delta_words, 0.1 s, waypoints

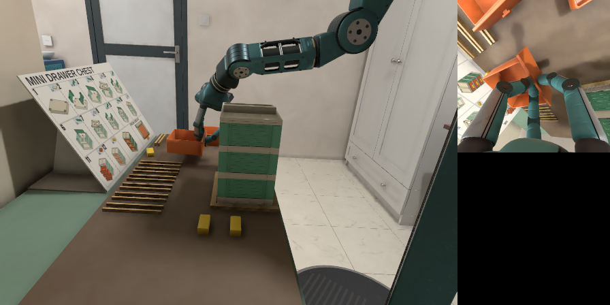R -66 255 744, -27 96 -3, 49 10 -87, 4, tips 0 -6 152, 15 8 151, -7 4 152. Base. Camera 345, 2 38 93, 100 -5 0

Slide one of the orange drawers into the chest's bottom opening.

R left 21 up 32 near 48 tipnear 4 ccw 4 tipleft 1 close 4t500511494i489493494m513492492 B500500500
